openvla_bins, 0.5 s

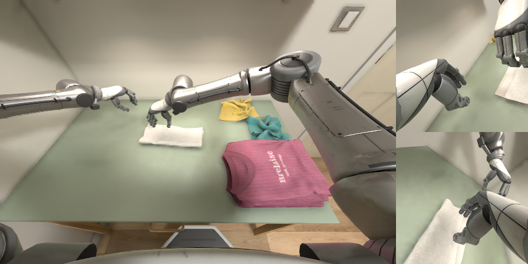R -179 -35 670, -6 65 76, -99 -14 5, 53, tips 13 16 135, 24 86 136, 7 86 136, -11 86 132. L -346 -134 709, 19 44 88, -59 77 -26, 32, tips 15 -27 134, 25 -74 136, 6 -75 135, -11 -75 132. Base. Head 0 49. Camera 1327, 0 -66 -76

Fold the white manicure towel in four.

75 139 144 126 131 114 132 128 128 128 128 128 128 128 128 128 128 128 128 115 100 151 137 128 118 78 128 128 128 128 128 128 128 128 128 128 128 128 128 128 128 128 128
